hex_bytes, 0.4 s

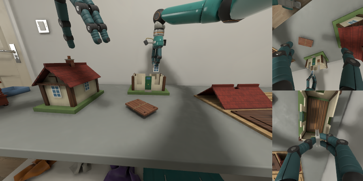R 125 16 586, -1 100 4, -13 -4 99, 6, tips 0 -11 146, 12 12 146, -12 13 146. L -137 -52 263, 14 97 21, -82 0 57, 126, tips 0 75 145, 12 -74 147, -12 -74 147. Base. Head -46 18. Camera 186, 0 31 95, 100 0 0

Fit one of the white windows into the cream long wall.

85D88F8057FF7F988EFFF800800800800800800800800800800800800800800800000800800800800800800800800800805801801800800
